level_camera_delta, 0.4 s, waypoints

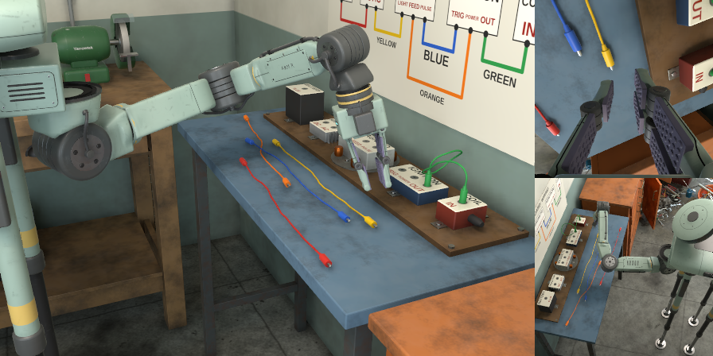R 195 439 988, 27 96 -8, 96 -26 9, 22. Base. Camera 542, 0 41 91, 100 1 0

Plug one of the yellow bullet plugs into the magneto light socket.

R497521511490468529500 B500500500
